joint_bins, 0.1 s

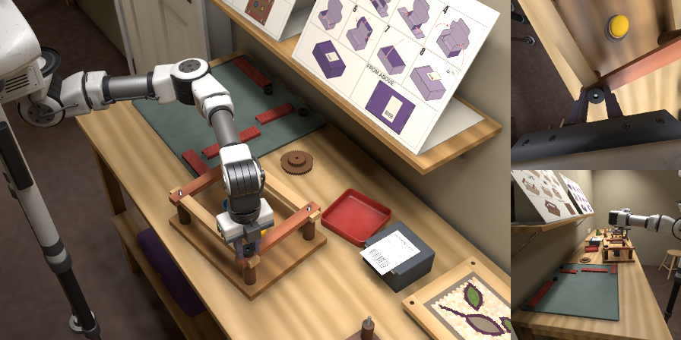R joints 26 94 88 83 86 93 168, 460 -540 938, 0 0 -100, 99 -14 0, 28. Torso joints 633. Base. Camera 49 -1279 2018, 37 61 -70, 83 -55 -4

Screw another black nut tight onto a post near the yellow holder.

128 128 128 128 128 128 128 100 128 128 128 128
